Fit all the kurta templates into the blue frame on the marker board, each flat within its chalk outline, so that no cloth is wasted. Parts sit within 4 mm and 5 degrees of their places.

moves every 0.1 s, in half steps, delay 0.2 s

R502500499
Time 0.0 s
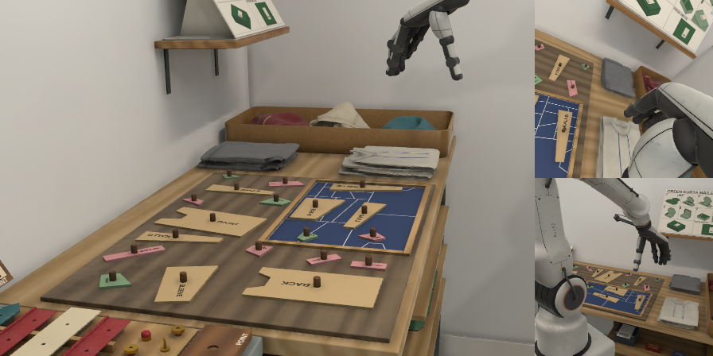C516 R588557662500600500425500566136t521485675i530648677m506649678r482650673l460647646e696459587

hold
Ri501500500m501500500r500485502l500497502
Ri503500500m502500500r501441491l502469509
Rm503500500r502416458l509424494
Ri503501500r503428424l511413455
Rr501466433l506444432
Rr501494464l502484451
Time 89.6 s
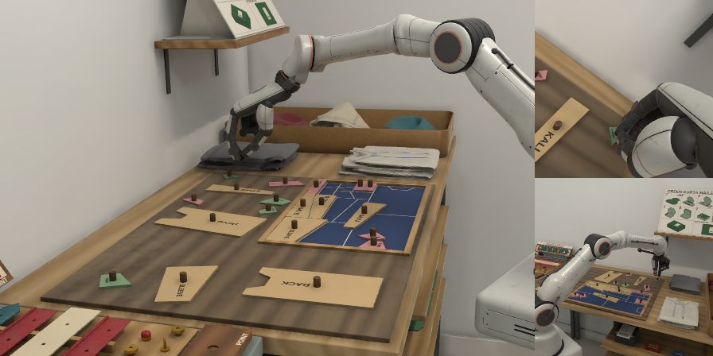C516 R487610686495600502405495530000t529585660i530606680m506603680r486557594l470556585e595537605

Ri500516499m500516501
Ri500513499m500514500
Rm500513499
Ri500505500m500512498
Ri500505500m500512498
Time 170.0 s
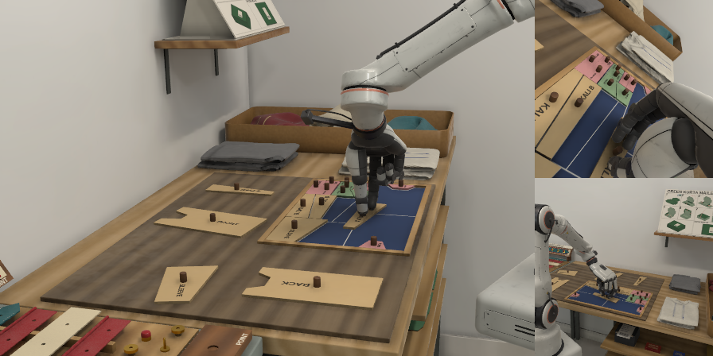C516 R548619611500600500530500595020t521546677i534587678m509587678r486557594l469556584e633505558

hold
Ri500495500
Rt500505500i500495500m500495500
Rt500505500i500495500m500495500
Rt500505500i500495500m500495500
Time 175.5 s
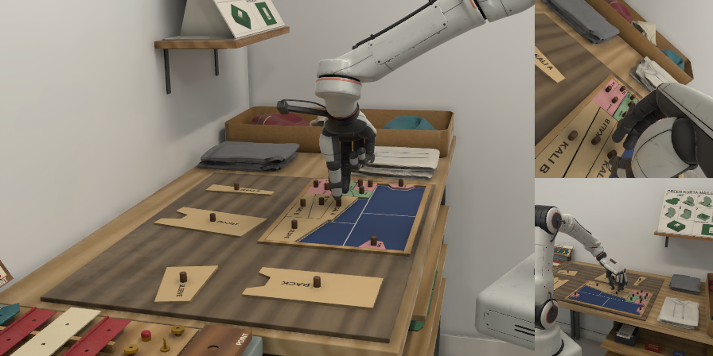C516 R535612624502600503519496598020t521546677i534587678m508587678r486557594l469556584e623507561

R416490559497486503500
R409496563499484502500
R405498564499484502500
R405498564501484504500
R405500562501486504500
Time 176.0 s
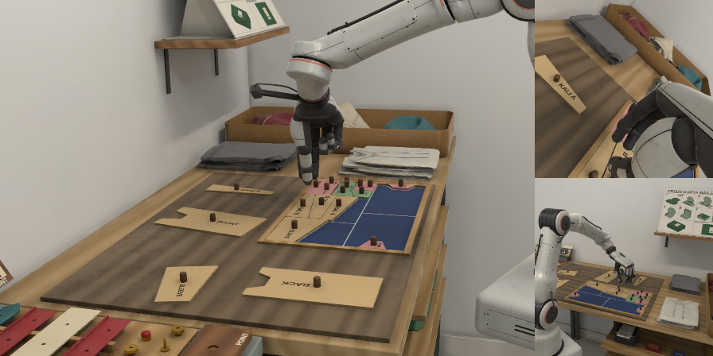C516 R517608635501600500509500600020t521546677i534587678m508587678r486557594l469556584e611511567

R407504562501486504500
R408510561503486503500
R410514561503484503500
R424516551503486503500
R449514536501492504500
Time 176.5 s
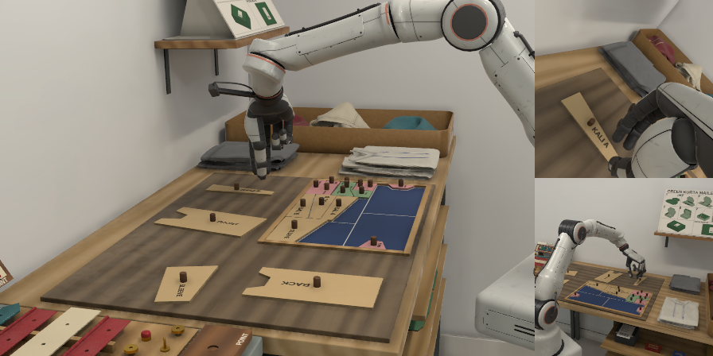C516 R491609652502600499496501600020t521546677i534587678m508587678r486557594l469556584e590525578

R472506520502496506500
hold
hold
hold
hold
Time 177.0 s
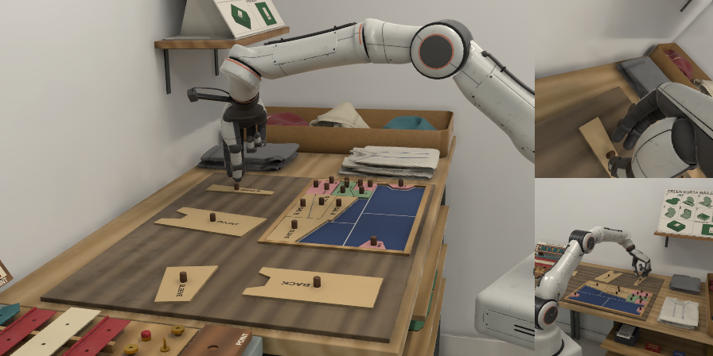C516 R479613660501600499488501599020t521546677i534587678m508587678r486557594l469556584e581536585

R502506499
R502514499
R502522499
R500524500
R500518500
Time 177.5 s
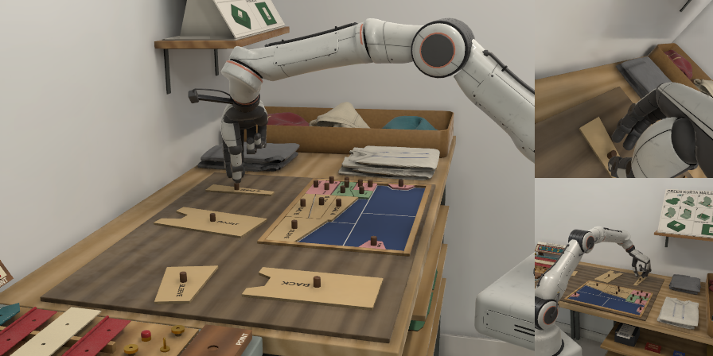C516 R478614660500600500488500599020t521546677i534587678m508587678r486557594l469556584e581536584

R502512499
hold
hold
hold
Rt500506500i500495500m500495500
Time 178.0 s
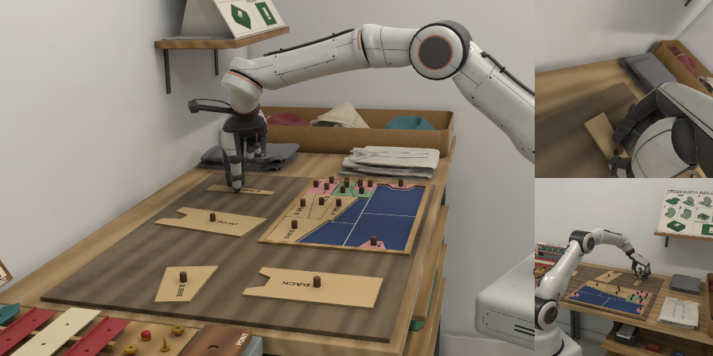C516 R478619660500600500489500599020t521546677i534587678m508587678r486557594l469556584e580536585

hold
Rt500506500i500494500
Rt500505500i500494500m500495500
Rt500505500i500494500m500495500
Rt500505500i500494500
Rt500501500i500498500m501500500
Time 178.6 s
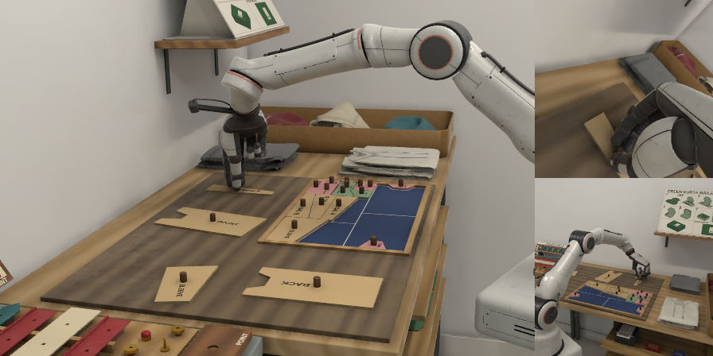C516 R478619660500600500488500599008t521552677i534581678m508582678r486557594l469556584e580536585

Rt500503498i500499499m500499499r500500498l501500499
R502490501r500501496l501500497
R502472499t500505499i499497499m500496499r500500496
R509454496500496500500r500501496l500501497
R518448489500490500500
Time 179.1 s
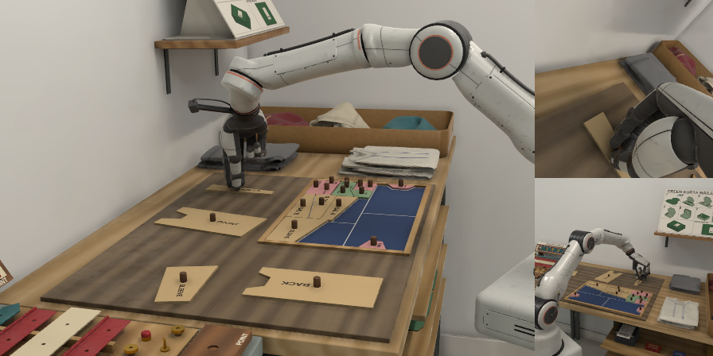C516 R478618660500600500488500599002t521555676i534577678m509580678r486557592l470556583e580536585

R532456481500480500500
R552472468500466500500
R567486458500456500500
R573492456500452500500
R575498454500450500500
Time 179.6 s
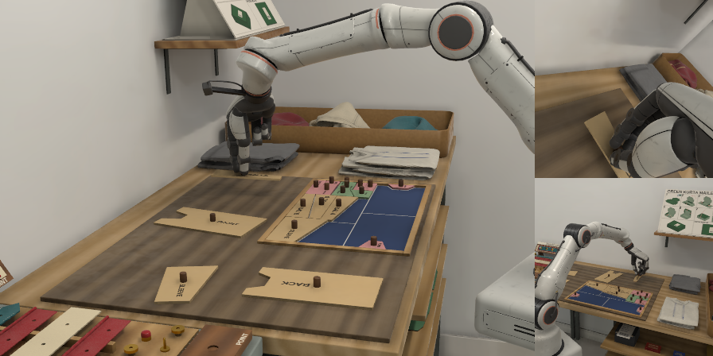C516 R484608656500600500473500596001t521555677i534576678m509579678r486558589l469557580e591525581

R574498452498450501500
R573498454498452499500
R569498457498454499500
R566500458498456501500
R562498461498458501500
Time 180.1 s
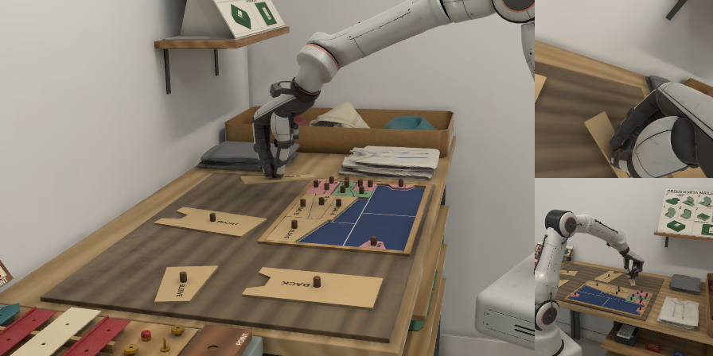C516 R504607643500600501433499574001t521555677i534576678m509579678r486558589l469557580e615511572

R561498463498460499500
R559498464498460499500
R558500462496460499500
R560500460496458499500i500499500r500500499l501500499
R564502459498456499500
